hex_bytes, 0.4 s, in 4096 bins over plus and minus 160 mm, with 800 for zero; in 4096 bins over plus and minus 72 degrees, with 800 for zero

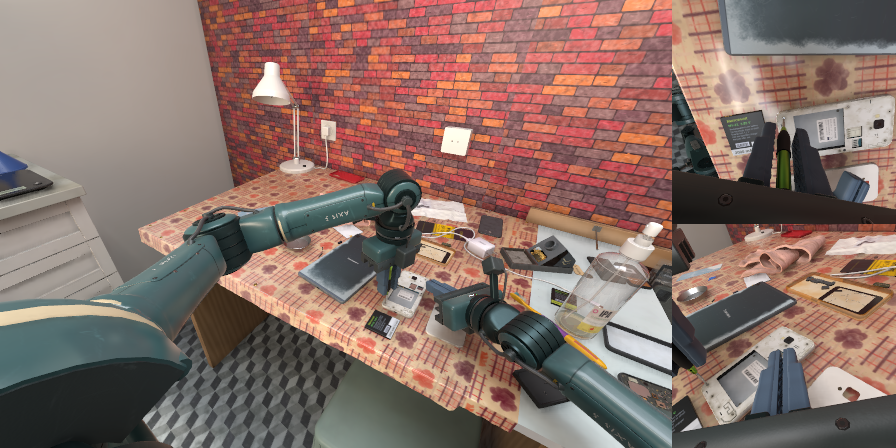R 206 409 437, -32 35 88, 94 0 34, 1. L 105 396 426, 1 100 0, 82 -1 57, 18. Base. Head 35 30. Camera 455, 0 51 86, 100 0 0

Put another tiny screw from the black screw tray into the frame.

800800800800800800FF98037FC8017FB80736EFFF800800800800800
